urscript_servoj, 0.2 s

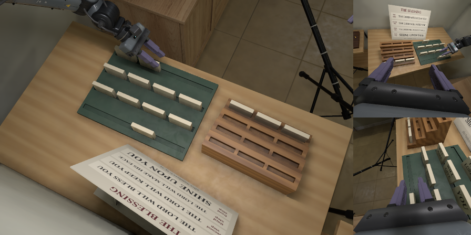R joints -36 46 -63 104 46 -3 -159, 110 -188 116, 69 28 -67, 38 -92 0, 32. L joints 60 57 -72 108 -52 20 -131, 438 115 407, -5 -78 -63, -100 2 5, 94. Torso joints 756. Base. Camera 587 -453 998, -30 19 -94, 66 75 -6
servoj([-0.6366, 0.8097, -1.0987, 1.8141, 0.8012, -0.0503, -2.7766]) # right
rq_move(169) # right
servoj([1.0404, 1.0025, -1.2604, 1.8897, -0.9009, 0.3499, -2.2892]) # left
rq_move(0) # left
set_torso([0.756])
set_base([0.000, 0.000, 0.0000])

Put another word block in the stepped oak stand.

servoj([-0.7125, 0.8323, -1.1215, 1.7750, 0.8562, 0.0374, -2.7538]) # right
set_base([0.000, 0.000, 0.0001])
